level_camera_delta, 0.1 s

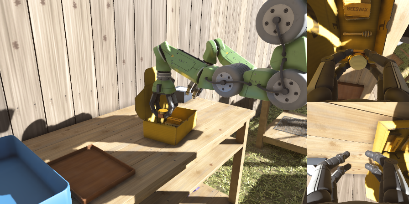R 206 341 1155, -32 93 19, -53 -1 -85, 36, tips 18 -26 146, 18 26 146, -18 26 146, -18 -26 146. L 42 362 929, -1 100 -1, 85 0 -52, 23, tips 19 21 146, 18 -19 146, -18 -21 146, -18 21 146. Base. Camera 480, 0 32 95, 100 0 0

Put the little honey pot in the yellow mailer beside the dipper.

R500500500500500500501t500500500i500500500m500499500r500500500 L507501510501500500485t500485494i500521491m500523491r500477490 B500500500
